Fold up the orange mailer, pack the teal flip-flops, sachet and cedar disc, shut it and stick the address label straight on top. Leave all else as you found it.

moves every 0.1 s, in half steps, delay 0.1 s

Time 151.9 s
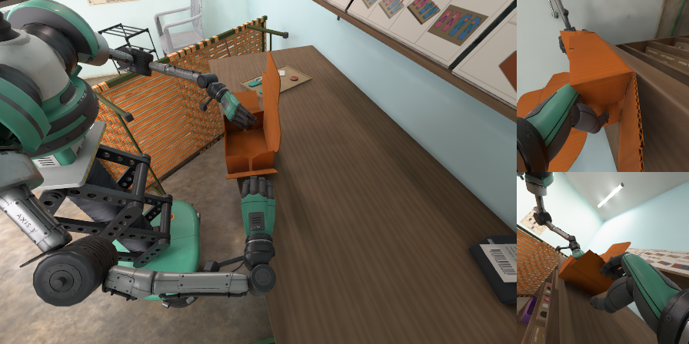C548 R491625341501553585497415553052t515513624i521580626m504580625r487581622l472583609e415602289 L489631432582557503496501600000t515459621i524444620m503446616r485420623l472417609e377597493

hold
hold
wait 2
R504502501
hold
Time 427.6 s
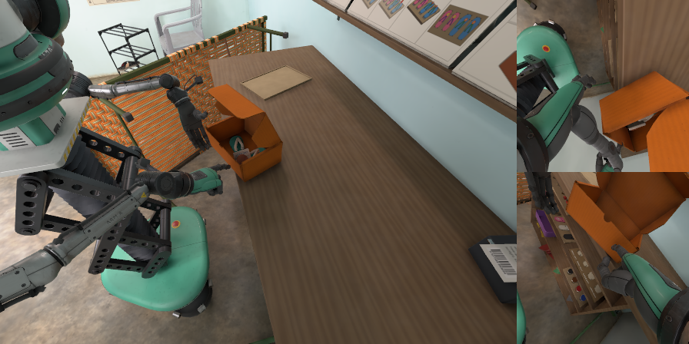C548 R458639353505600507566491575000t539583586i527643597m505541564r491538559l479538554e404567260 L450629417566521428513402484096t515537606i521370607m504370608r487369604l470377586e338594439

L443482495
L456484495
L479492497
hold
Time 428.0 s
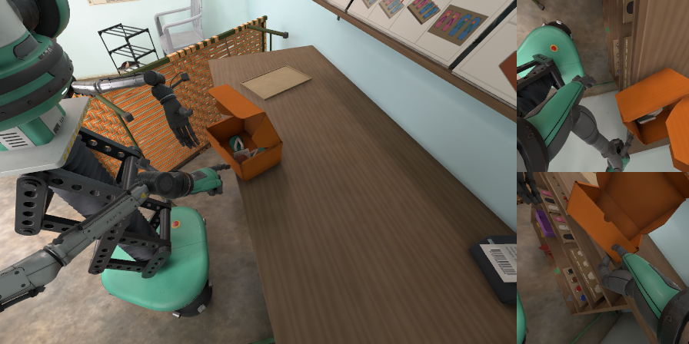C548 R458639353506600507566491575000t539583586i527643597m505541564r491538559l479538554e404567260 L440625416566521428513402484096t515537606i521370607m504370608r487369604l470377586e326590438

hold
hold
hold
Lt506493509i505495498m500505507r499505506l496506507
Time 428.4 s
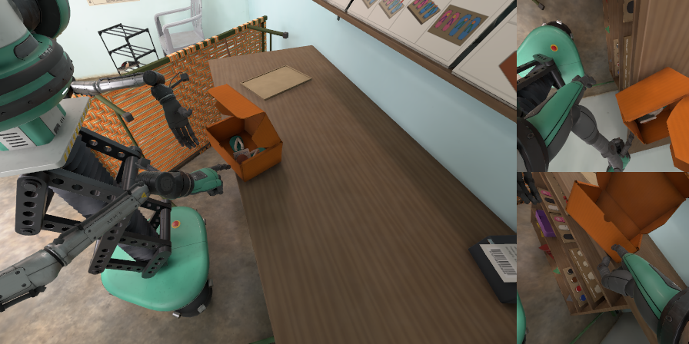C548 R458639353505600507566491575000t539583586i527643597m505541564r491538559l479538554e404567260 L440626416566520428513402485096t515537606i521370607m504370608r487369604l470377586e326590438

Lt507484514i505493495m500509507r499511508l499510510
Lt507479514i504493495m499513507r498516508
Lt516477508i502493494m498513506r497516507l500513510
Lt520465505m498516504r495517506l495515509
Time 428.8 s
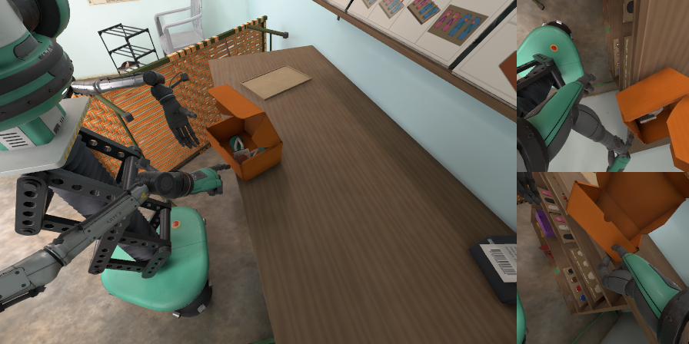C548 R458639353506600507566491575000t539583586i527643597m505541564r491538559l479538554e404567260 L440626416566520428513402485096t523519621i526362602m503381616r485383613l468386595e326590438

Lt516459503i501496496m500517503r497517504l495515508
Lt506455500i500497498m502517502r499517503l496516507
Lt502456493m502517500r501517502l498516505
Lt499459488m501516500r502516500l501515504
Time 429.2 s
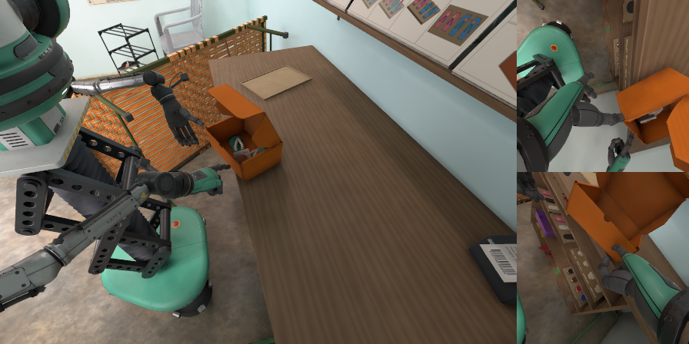C548 R458639353506600507566491575000t539583586i527643597m505541564r491538559l479538554e404567260 L440626416566520428513402485076t541470625i527356597m504402621r482405619l462407607e326590438

Lt500471486m500516498r502516499l504515502
Lt499479486i500499499m500516497r502516498l505514501
Lt498485486m500515496r502515497l505514500
L500500497503502500500t501488484m501514495r502515496l505514499
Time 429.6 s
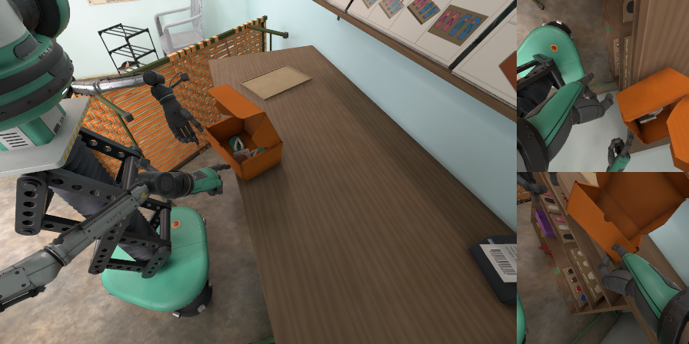C548 R458639353506600507566491575000t539583586i527643597m505541564r491538559l479538554e404567260 L440626416566520428513402485026t542430608i526356596m504423618r485426618l468426610e326590438

L492500485515520492500t504492486m501514494r502514495l505514498
L486500471526538483500t501494489i500500499m500513493r502514494l506513497
L481500467531546477500t500496491m500512492r502513493l506513496e497484545
L480500469530550476500t500496492i500499498m500511491r502512492l505512495e498484547
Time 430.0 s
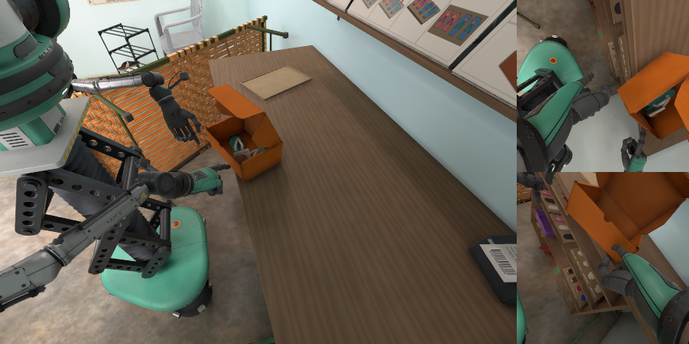C548 R458639353506600507566491575000t539583586i527643597m505541564r491538559l479538554e404567260 L437626411554525420501405470006t544420591i526356597m505441610r487445611l474444607e325589441

L479502473530550476500t501497493i501497496m500510491r502511491l504512494e501484544
L479504476530550476500t502498495m500509490r502511490l505511493
L479506476530550476500t503498496m500508490r501510490l506511493
L479506478530550476500t503499496m500508489r501509489l507510492
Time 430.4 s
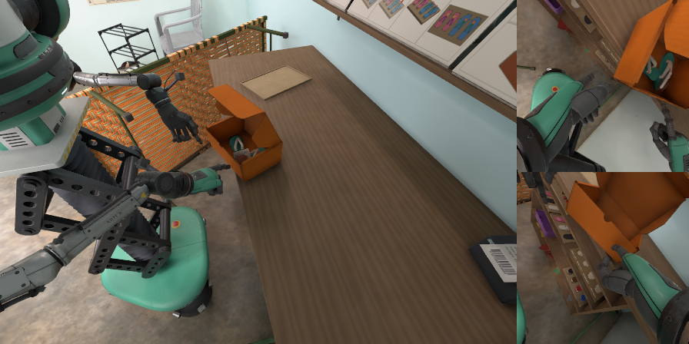C548 R458639353506600507566491575000t539583586i527643597m505541564r491538559l479538554e404567260 L431627405527538411469416455000t546416583i527356597m505454597r490460599l474458601e326585451

L479508481530548476500t503499496m501506489r501508489l509508492
L481510483530548476500t501501499m501505489r501507489l509506492
L482512487533546476500t493503506m500504489r501506488l506505492
L484512491534546477500t495502505m500503489r501505488l504503494
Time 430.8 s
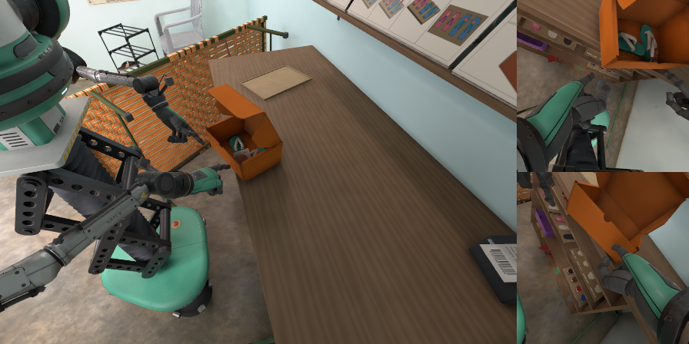C548 R458639353506600507566491575000t539583586i527643597m505541564r491538559l479538554e404567260 L426630401504555417438436455000t548415580i527356596m506462583r491470585l482470591e328582459

L487512494538544478500t496501503m500503489r500503489l503501495
L488514495540542477500t496501502m500501491r500501492l503500496
L493514499540540477500m500499494r500499494l502500496
L496512502541540478500m500497495r500498495l502500496
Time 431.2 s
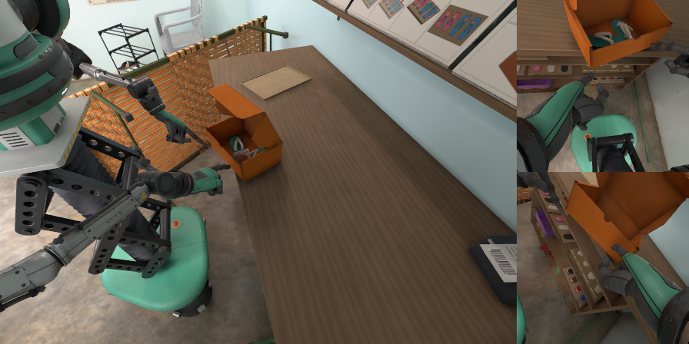C548 R458639353506600507566491575000t539583586i527643597m505541564r491538559l479538554e404567260 L423634401491577437415461464000t541417585i527356596m505465570r492473572l483473584e331581464

L503510505543538476500t498500501m500497496r499498495l502500496
L506510508544538475500m500497496r499498495l502500496
L512508511544536475500m500497498r499497496l501500496
L516506512544536475500r500497496l501500496
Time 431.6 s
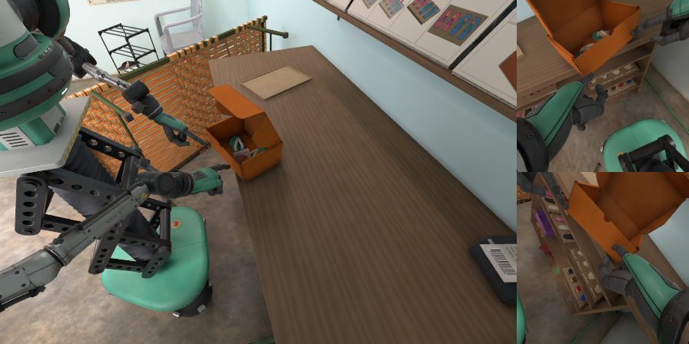C548 R458639353506600507566491575000t539583586i527643597m505541564r491538559l479538554e404567260 L424637404493594468403486482000t538417586i527355596m505461564r491470566l483473579e334581466

L522504514543536476500r500497496l501499496
L526500516540534479500r499497497l501499496
L519498509525522487500r499497497l501499496
Lr499496497l501499496
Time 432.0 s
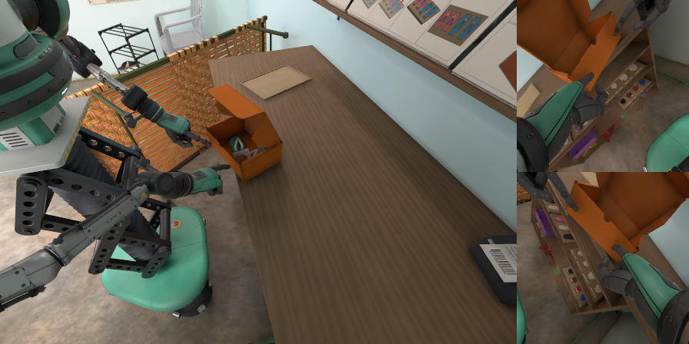C548 R458639353506600507566491575000t539583586i527643597m505541564r491538559l479538554e404567260 L429638408504600498400504506000t538417586i527355596m505459564r491465561l483473573e339581467

L500500500l501499496
L499500499500500500500r500499499l501499496
Ll501499496
R501500501 L501500501l500498496
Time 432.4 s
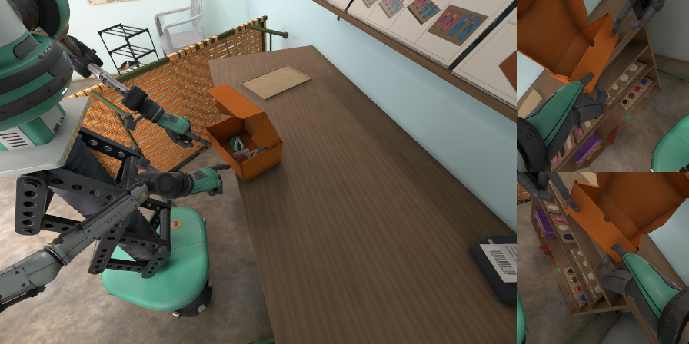C548 R458639353506600507566491575000t539583586i527643597m505541564r491538559l479538554e404567260 L429638408505600500400505508000t538417586i527355596m505459564r490462558l483472568e339582467

R508504500500498500500 L507500504l500498496
R514506499 L516502506l500498496
R516504503 L517502508l500498496
R512502508500502500500 L519500512i500497495l500498496
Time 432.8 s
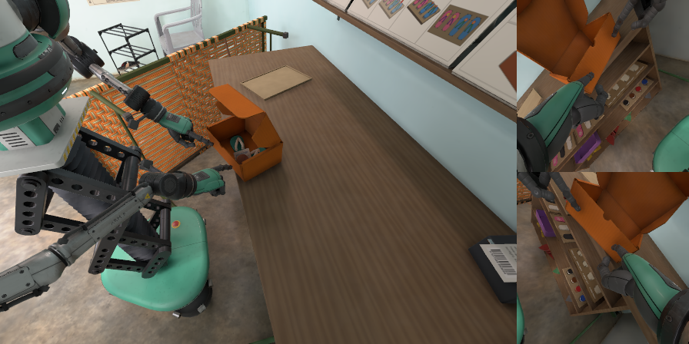C548 R460640353505600507565491575000t539583586i527643597m505541564r491538559l479538554e405567260 L432638409505600500400505508000t538417586i528355596m505459564r490462558l482469563e340582467

R512500511500504500500 L524498516500502500500i499495494l500498497
R514498515500506500500 L528500520l500498497
R518498519500506500500 L534500525i498496493l500498497
R519498520500508500500 L537500528499502499500i499500499l500497497
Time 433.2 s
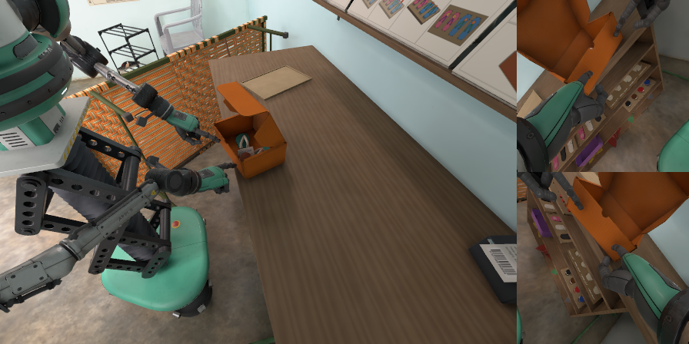C548 R463640356505600506568492573000t539583586i527643597m505541564r491538559l479538554e405570263 L437638412505600500401505509000t538417586i527352591m505459564r490462558l480467559e344582468

R520498523499508499500 L540498528i499506507l500497497
R521498524500508497500 L543498527i500510512l500497497
R521500524501510499500 L543500527500502500500i501508510l499498498
R521500524500510500500i499501499 L543500527i501505507
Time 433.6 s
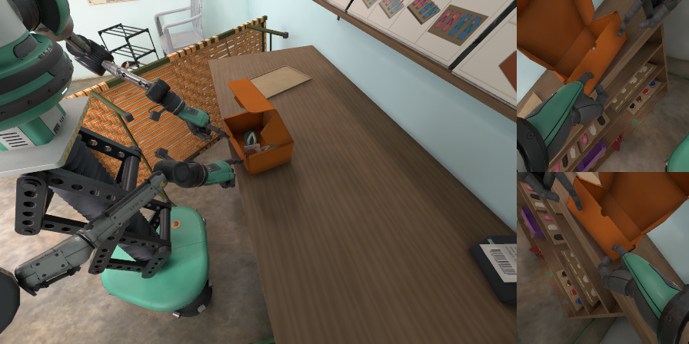C548 R468640361506600506572491569000t539583586i527643597m505541564r491538559l479538554e407575268 L446638418506600500401506510000t538417586i526359599m505459564r490462558l479463555e349581470

R521500524500508500500 L543500530i501504505e533494511
R523498526500508500500 L544500529500500500500i500497498
R521498524500508500500 L541500526500502500500i499492490
R520498523500508500500i501500500 L538498523i497492491
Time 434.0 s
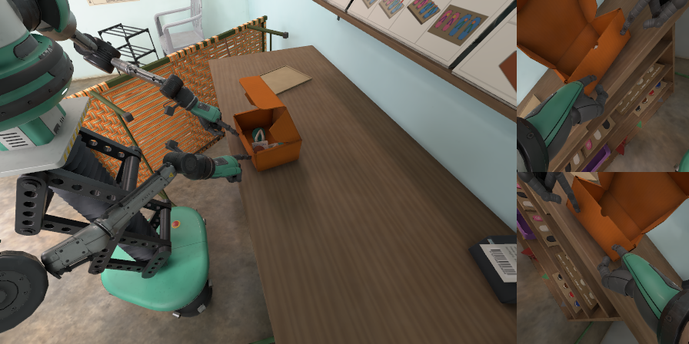C548 R472640366506600506576492564000t539583586i526644597m505541564r491538559l479538554e408580275 L455638424505600500401505511000t538417586i528361603m505459564r490462558l479463555e356581472

R517500518500506500500 L532498521i497494492
R512500514500506500500 L525498517i498495493
R508500510 L518498510i500497496
R506498508 L512500505500502500500i502501502
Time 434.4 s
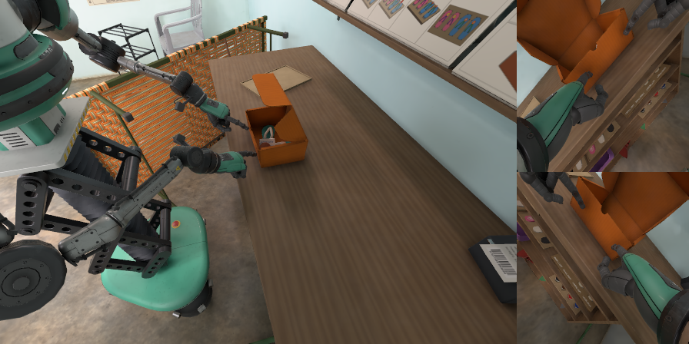C548 R476641370506600505579492561000t539583586i527644597m505541564r491538559l479538554e410583280 L462638429505600499401505512000t538417586i525353592m505459564r490462558l479463555e361580472

Li503505506
Ri499500500 L501500501i502506508
Li500503503
Li499500500
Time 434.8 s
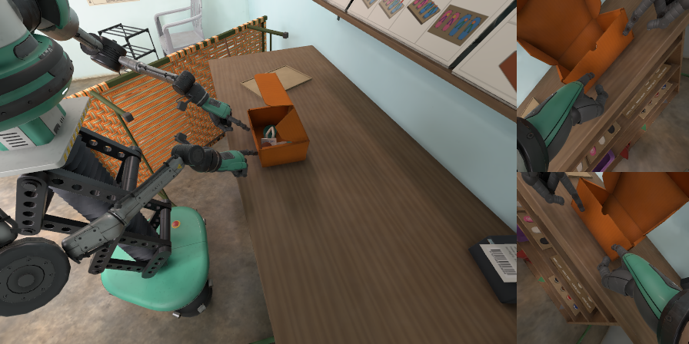C548 R476640371507600505579492561000t539583586i527643597m505541564r491538559l479538554e410584281 L463638429505600499401505513000t538417586i528357598m505459564r490462558l479463555e362580472

R498494493t500485518i498485515m500496515r500502507l500501505 Li499497497
R490464467t476449538i497450528m500507548 Li500495494
R487434443i498454525m501525558l500501504 L500498503500504500500i501495494
R516428447497502497500m501526541 L501488514498524496500i500498497
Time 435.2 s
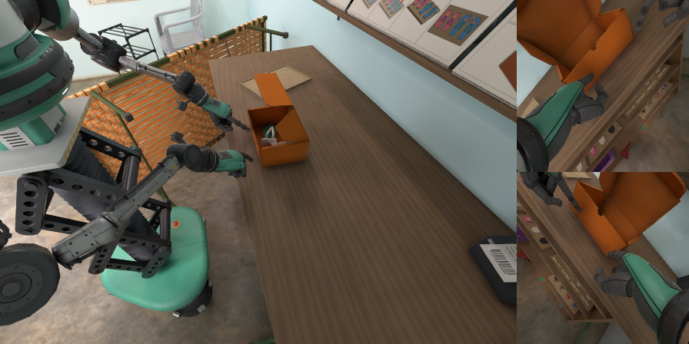C548 R475635366507600505579492560006t529554616i524611620m505539598r491539565l479539559e409582278 L463638429505600499401505513000t538417586i527356596m505459564r490462558l479463555e362580472

R552436463494502495500t492486503i500487502m501515515 L504480525495544493500
R580442480490502491500t498484501m501500503e547476505 L508474536494554492500i500502502
R592446491485500487500t500477500i500495500m500495500 L511472542494556492500
R592448499483498482500i500495500m500495500 L515468549493552493500
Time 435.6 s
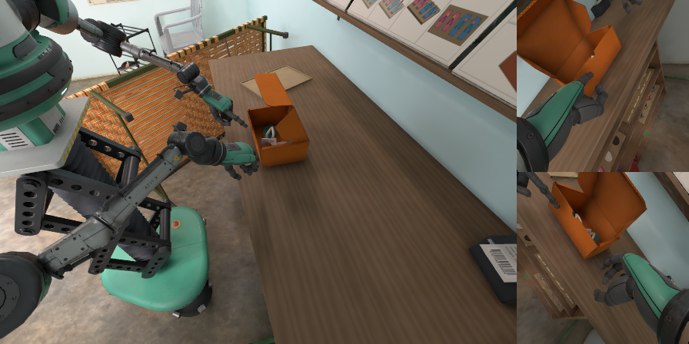C548 R487621359513599500580490560034t515525625i524590625m506559626r491540566l479539559e414575272 L464634434509599495411510544000t538417586i527356596m505459564r490462558l479463555e364570481

R587450502483496482500i500495500m500494500 L521464554493548493500
R585448510488494484500i500495500m500495500 L529458561494538495500
R587446519489492485500i500495500m500495500 L535458566497524497500
R588446534495486488500i500495500 L542464570499504499500
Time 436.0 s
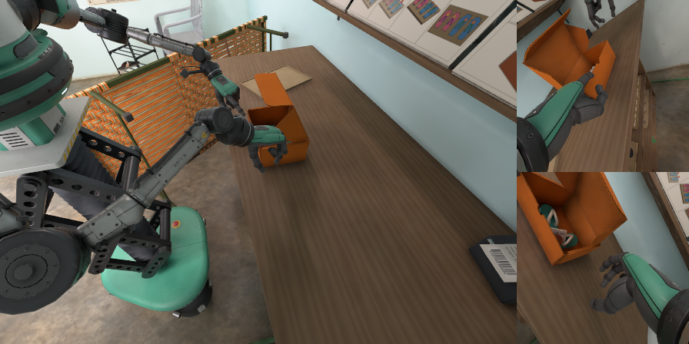C548 R507610360524596490576488564043t515510624i524584625m506552626r491540566l479539559e426573280 L469626446510599488429516569000t538417586i527356597m505459564r490462558l479463555e369562486

R588448549500482492500i500495500 L549470568500488500500
R577448567507476498500i500495500 L557472562501484501500
R564450582513472504500i500495500 L565474553503486500500
R548458597519466509500i500495500 L564476536503498497500
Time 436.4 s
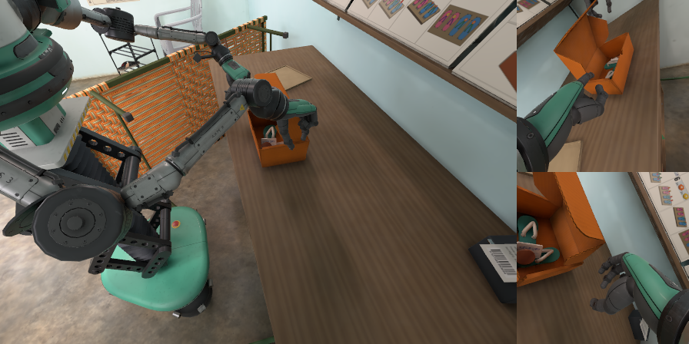C548 R525599372528596495565485575039t515510624i524578625m506550626r491540566l479539559e438568293 L480619460511599489425516564000t538417586i527356597m505459564r490462558l479463555e376561485

R530466607525460514500i500495500 L558480520501512496500
R510474611528456514500i500495500 L536488508500514497500
R495482611529454513500i500495500 L514494502
R477492598525456509500i500495500
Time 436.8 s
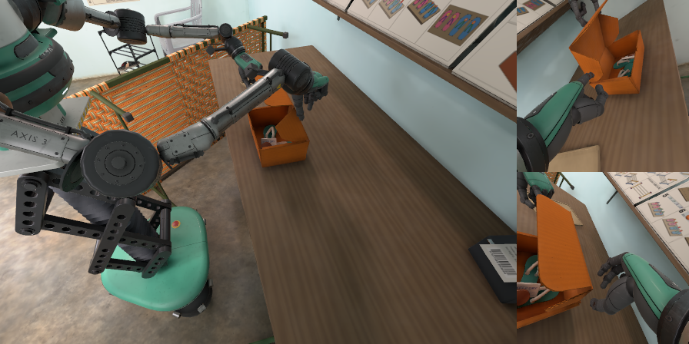C548 R531593396516597519542476587036t515510624i524571625m506550626r491540566l479539559e447560312 L491616464512599488429517569000t538417586i527356597m505459564r490462558l479463555e388562480

R465498581520462502500i500495500 L497498500
R472502550511476499500i500495500
R487502518i500495500
Ri500495500
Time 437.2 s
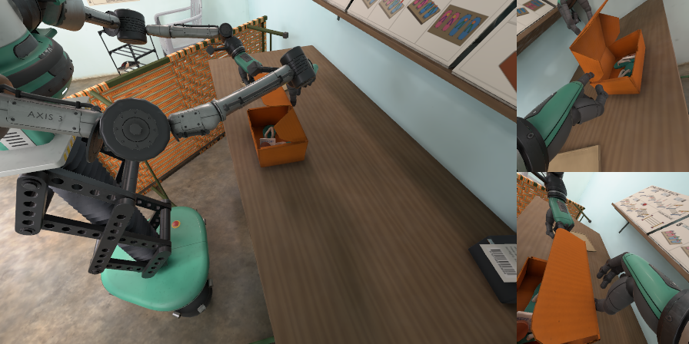C548 R525592411508594533522466592033t515510624i524565625m506550626r491540566l479539559e449557327 L490616464512599488429517569000t538417586i527356597m505459564r490462558l479463555e388562480

Ri500495500
Ri500495500
Ri500495500
Ri500494500
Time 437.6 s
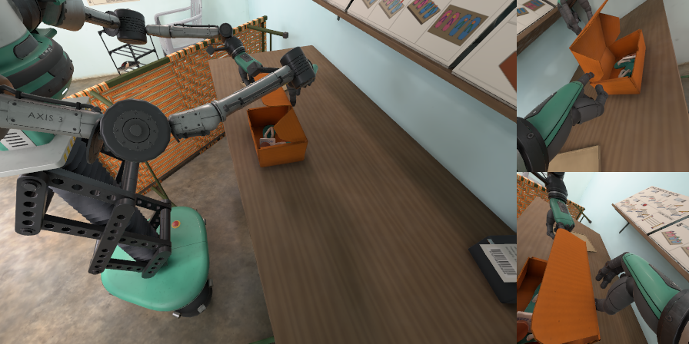C548 R525592411508594533522466591029t515510624i524559626m506550626r491540566l479539559e449557327 L490616464512599488429517568000t538417586i527356597m505459564r490462558l479463555e388562480

Ri500494500
Ri499494500
Rt501516499i498496498m500496497
Rt502530495i497491495m499490494r500501498l500500498
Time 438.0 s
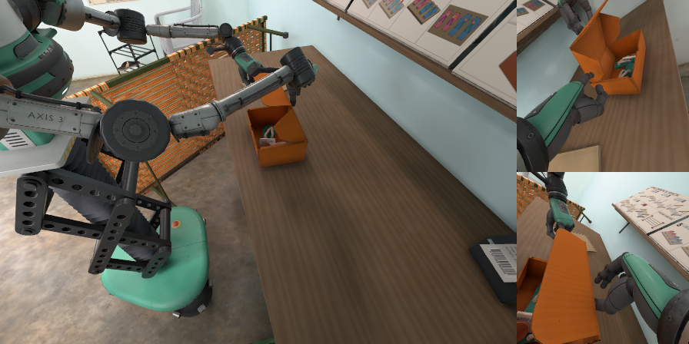C548 R525593411508594533522466591025t515511624i524552626m506550626r491540566l479539559e449557327 L490616464512599488429517568000t538417586i527356597m505459564r490462558l479463555e388562480

Rt503542488i496485492m498485490r500500497l500500497
R500498500t504537485i496484492m498487491l501500497
Rt503526488m499492494r499500497l501501497
Rt499493504i501505502m501512507r499500503l500500503
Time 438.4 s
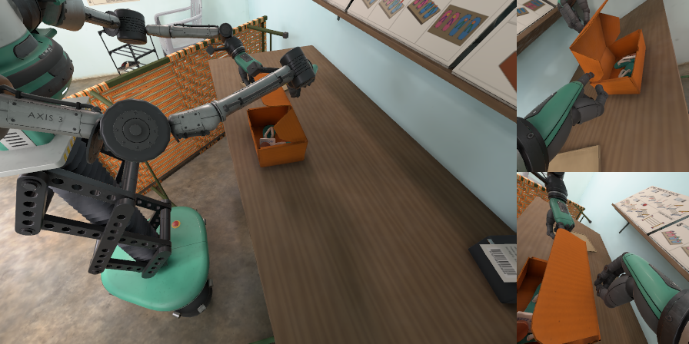C548 R525592411508594533522466591000t516540620i523546623m505538618r491540563l479539556e449557327 L490616464512599488429517568000t538417586i527356597m505459564r490462558l479463555e388562480

Rt499494505i501504502
Rt499497504
R496500499t499502502i500501501 L502498491499502499500
R490502499500504500500t499506500 L506496481499504499500
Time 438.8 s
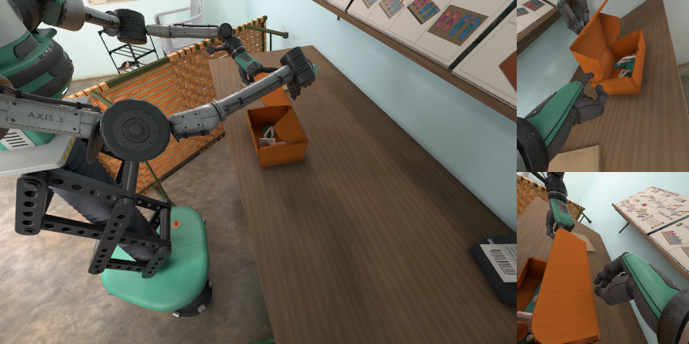C548 R525592411508594533522466591000t515535624i524550625m506550625r490540566l479539560e449557327 L490616464512599488429517569000t538417586i527356597m505459564r490462558l479463555e388562480

R486506498t500506500 L503498479500504500500
R486506498t500505498i499497499m500498499 L500498482
R487504496t502520492i497490496m499491495r500501498l500500498 L498502485
R489502498t504533482i495483492m499484490r500500497l501500497 L494504486
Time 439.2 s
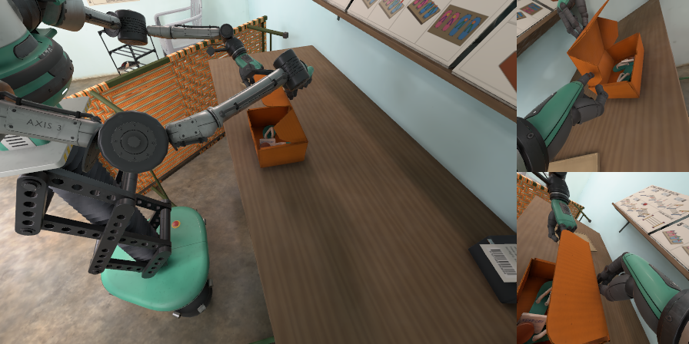C548 R522594410509594533524466591000t515541624i524550625m506550625r490540566l479539560e447560324 L491616460512598488431517570000t538417586i527357597m505459564r490462558l479463555e389562479

R486502498t506537478i494481490m498482489 L490508491
R480504498r500500497l501501497 L487510494
R477506496m499485490r500500497 L488510495
R480504495t505532480i494482490r500500497l500500498 L489508498
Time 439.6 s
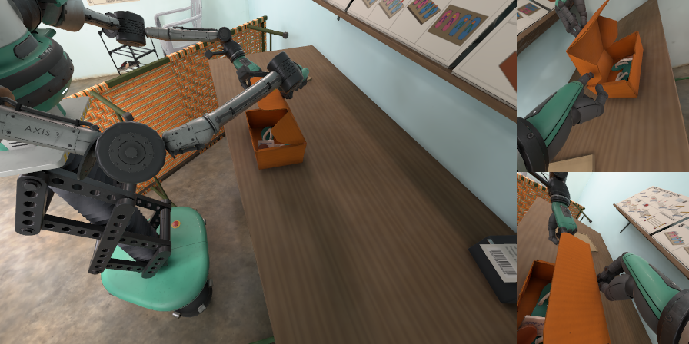C548 R519594410509594533524466591000t515547622i524549625m506547624r490540562l479540556e446563321 L489618458512598487431517570000t538417586i527357597m505459564r490462558l479463555e387563480

Rr500501497l500500498
R496500499i493481490m498484489l500501498
Rr500501497l500501498
Rl500501498
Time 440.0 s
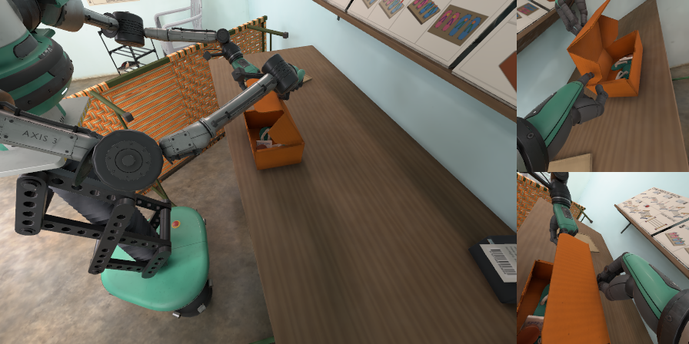C548 R516595409509594533524466591000t515547622i524548625m506547624r490541559l478540553e445565318 L488618458512598488431517570000t538417586i527357597m505459564r490462558l479463555e385563480

Rr500501498l500501498 L499500499
R497502500500498500500 L494496495
R496502499r500501499 L488492492500498500500
R493502499i494483491m498485490r500501499 L488496492
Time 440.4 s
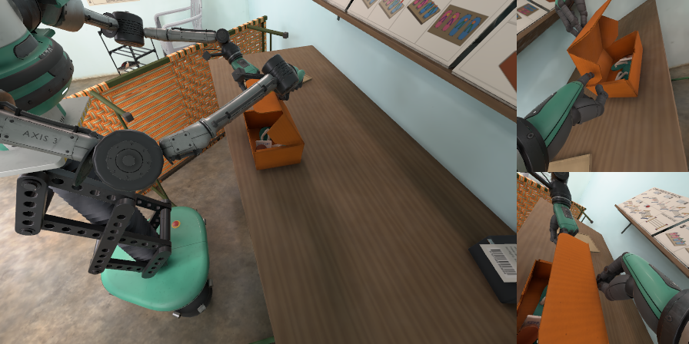C548 R516595409509594533523466591000t515547622i524548625m506547624r490542557l478542551e445565319 L487618457512598488431517570000t538417586i527357597m505459564r490462558l479463555e385563480

R491504498i493482491m498484490 L493504493
R489504498i493481490 L495508493
R489504498 L497508495
R490504499m498484489 L497508497i501499499
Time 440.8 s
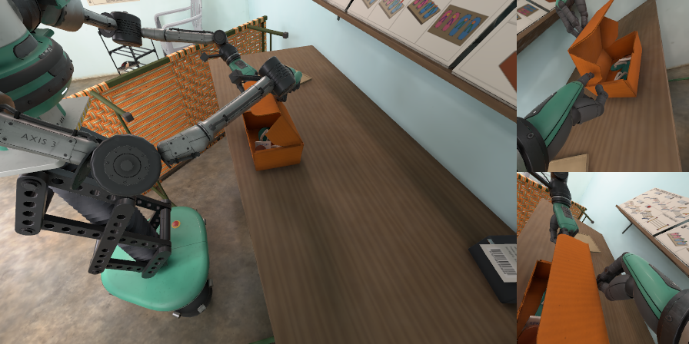C548 R514596409509594533523466591000t515547622i524548625m506546624r490543556l478542551e444566317 L486619456512598487430518569000t538417586i526357597m505459564r490462558l479463555e383563481

R490506499 L497508497i502499499
Rt504527484i494484492m498487491
Rt503523488i495487494m499489493r500500501 L499500499i502500500
Rt503518492i496489495m499492495l501500501 Li501501500
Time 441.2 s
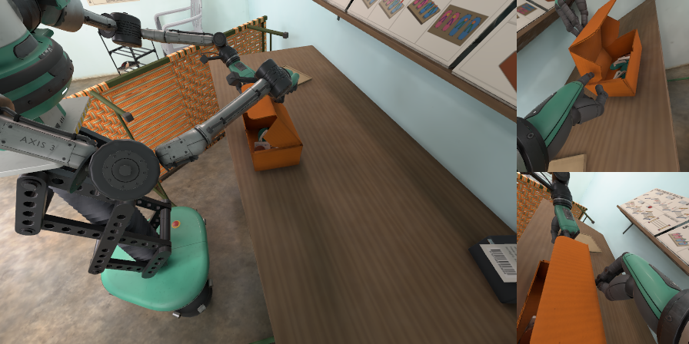C548 R513597409509594533523466591000t515547622i524548625m506546624r490543556l478542551e443567316 L485620456512598487430518569000t538417586i528356597m505459564r490462558l479463555e382564481

Rt502513495i496492497m499494497r500500502l501499502 Li500500499
Rt501507497i497495498m500497498r500499502l501499502 Li498500500
Rt500501500i498499499m500501500r500499503l500499503
Rt501506498i498496498m500499499r500499503l500499503
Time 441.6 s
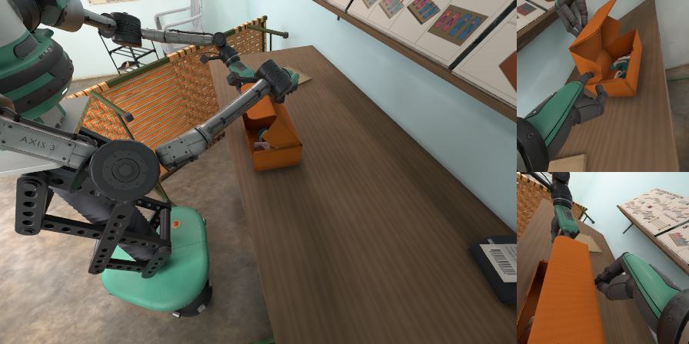C548 R513597409508594533523466591000t516545623i524549625m506547624r490542558l479541553e443567316 L485620456512598488430517569000t538417586i527356596m505459564r490462558l479463555e382564481

Rt501510496i497494497m500496497
R499500499t501511496m500495497 L499498499
R496502499t501512495i498492497m500495497 L490498493500502500500
R493504499t501512495i498491496m499494497 L484498491
